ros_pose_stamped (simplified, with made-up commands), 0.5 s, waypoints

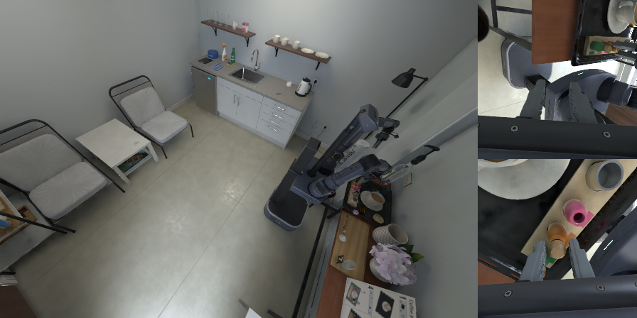R 334 77 1091, 0 0 -100, -76 -65 0, 29. L 321 418 1215, 0 -57 -82, 0 -82 57, 31. Base. Camera -259 -1094 2167, -27 55 -79, 83 54 9
right_pose: {position: {x: 0.3342, y: 0.0774, z: 1.0914}, orientation: {x: 0.909, y: -0.417, z: -0.002, w: 0.001}}
right_gripper: {position: 0.0292}
left_pose: {position: {x: 0.3208, y: 0.4177, z: 1.2154}, orientation: {x: 0.954, y: 0.001, z: -0.002, w: 0.300}}
left_gripper: {position: 0.0306}
base: {forward: 0.0000, left: 0.0000, turn_left: 0.000}

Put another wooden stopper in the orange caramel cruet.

right_pose: {position: {x: 0.3341, y: 0.0786, z: 1.1102}, orientation: {x: 0.909, y: -0.418, z: -0.001, w: -0.002}}
left_pose: {position: {x: 0.3208, y: 0.4178, z: 1.2153}, orientation: {x: 0.954, y: 0.001, z: -0.002, w: 0.300}}
base: {forward: 0.0004, left: 0.0000, turn_left: 0.000}
